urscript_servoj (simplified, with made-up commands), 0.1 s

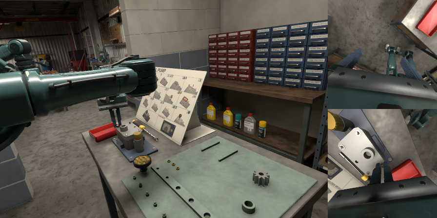R joints 87 18 -92 88 -93 87 23, 471 -29 82, 0 0 -100, -73 69 0, 9. L joints 98 77 -77 125 104 -106 50, 336 318 214, 0 0 -100, 0 -100 0, 110. Torso joints 410. Base. Camera 11 -631 376, 75 57 -33, 58 -81 -10
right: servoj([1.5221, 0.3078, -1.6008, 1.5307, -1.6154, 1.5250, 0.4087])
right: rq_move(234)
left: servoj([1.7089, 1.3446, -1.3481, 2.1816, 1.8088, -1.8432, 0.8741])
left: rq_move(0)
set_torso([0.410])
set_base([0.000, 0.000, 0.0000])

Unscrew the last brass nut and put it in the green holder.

right: servoj([1.5370, 0.3093, -1.6200, 1.5365, -1.6044, 1.5020, -0.1232])
right: rq_move(255)
left: servoj([1.7088, 1.3454, -1.3481, 2.1808, 1.8087, -1.8431, 0.8726])
set_base([0.000, 0.000, 0.0001])
